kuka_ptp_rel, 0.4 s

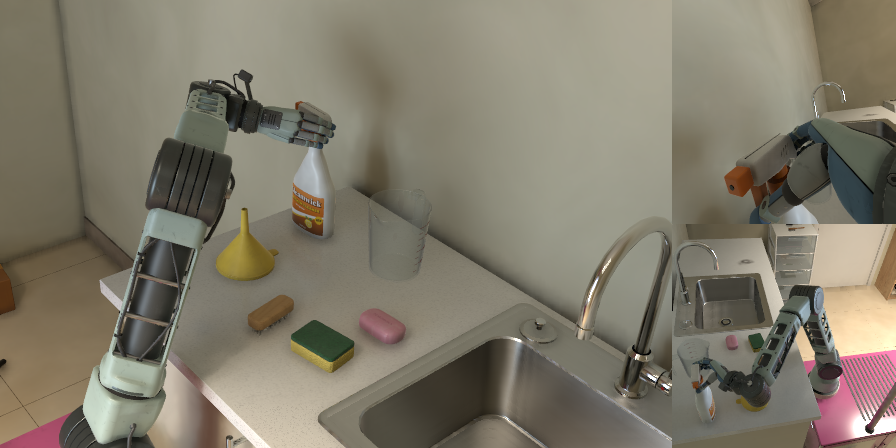R joints 9 19 62 95 -94 95 163, 856 152 233, 87 -11 -48, 4 -95 30, 76, tips 13 -11 103, 18 78 106, 3 77 106, -10 70 102, -23 72 93. Camera -154 -1073 989, 56 64 -52, 77 -64 4

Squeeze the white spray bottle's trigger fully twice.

PTP_REL {A1 0.01, A2 -0.09, A3 -0.07, A4 0.20, A5 -0.23, A6 -0.05, A7 0.29}
GRIP(80.6)
SET_thumb({thumb_x -0.6, thumb_y -12.5, thumb_z -4.9})
SET_index({index_x 0.0, index_y 13.8, index_z -2.4})
SET_middle({middle_x -0.2, middle_y 13.9, middle_z -1.5})
SET_ring({ring_x -0.1, ring_y 13.0, ring_z -0.9})
SET_little({little_x -0.4, little_y 12.6, little_z -5.3})
